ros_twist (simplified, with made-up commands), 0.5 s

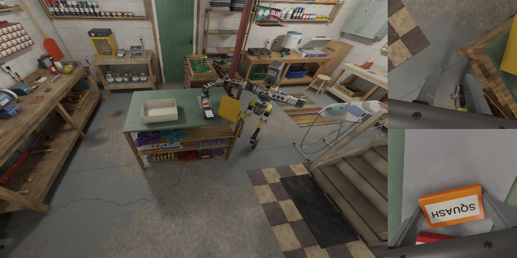R 450 -604 888, 0 0 -100, -95 32 0, 89. L 383 39 1003, 26 0 -97, -1 -100 0, 36. Base. Camera 1769 155 1925, -57 -40 -72, -60 80 3

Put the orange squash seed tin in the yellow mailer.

right_twist: {linear: {x: -0.013, y: 0.068, z: 0.123}, angular: {x: -0.20, y: -0.14, z: 0.06}}
right_gripper: {position: 0.083}
left_twist: {linear: {x: 0.000, y: 0.000, z: 0.000}, angular: {x: 0.00, y: 0.00, z: 0.00}}
left_gripper: {position: 0.036}
cmd_vel: {linear: {x: 0.000, y: 0.000}, angular: {z: 0.000}}
